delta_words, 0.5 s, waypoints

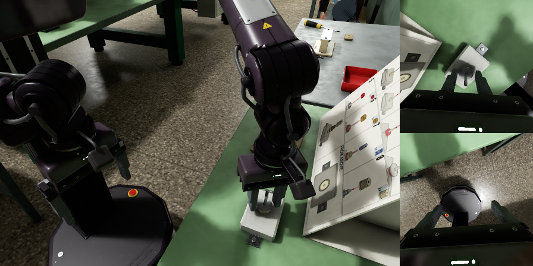R -196 371 292, 0 100 0, -62 0 -79, 110. L 112 441 315, 0 100 0, -99 0 -15, 39. Base. Camera 490, -2 63 77, 100 4 0

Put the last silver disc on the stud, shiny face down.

R right 1 L up 40 tipaway 0 open 3 B500500500
